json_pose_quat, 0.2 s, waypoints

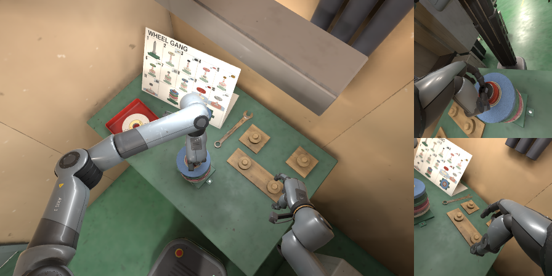R 564 -98 228, -7 23 -97, 96 28 -1, 48, tips 17 2 124, 27 90 125, 6 44 75, -13 40 67. L 524 201 187, 1 0 -100, 79 61 1, 7, tips 18 -30 107, 25 -60 109, 6 -45 63, -14 -42 57. Base. Camera 351 18 1076, 28 20 -94, 53 -85 -2
{"right": {"position": [0.564, -0.098, 0.228], "rotation": [0.098, -0.596, -0.794, -0.069], "gripper": 0.048, "thumb": [0.017, 0.002, 0.124], "index": [0.027, 0.090, 0.125], "middle": [0.006, 0.044, 0.075], "ring": [-0.013, 0.040, 0.067]}, "left": {"position": [0.524, 0.201, 0.187], "rotation": [0.003, 0.442, 0.897, 0.003], "gripper": 0.007, "thumb": [0.018, -0.030, 0.107], "index": [0.025, -0.060, 0.109], "middle": [0.006, -0.045, 0.063], "ring": [-0.014, -0.042, 0.057]}, "base": [0.000, 0.000, 0.000]}

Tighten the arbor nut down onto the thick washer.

{"right": {"index": [0.027, 0.090, 0.124], "middle": [0.006, 0.044, 0.074]}, "left": {"position": [0.525, 0.200, 0.188], "rotation": [-0.002, 0.370, 0.929, 0.007], "gripper": 0.008, "thumb": [0.018, -0.029, 0.107], "index": [0.025, -0.061, 0.108], "ring": [-0.013, -0.042, 0.057]}, "base": [0.000, 0.000, -0.001]}
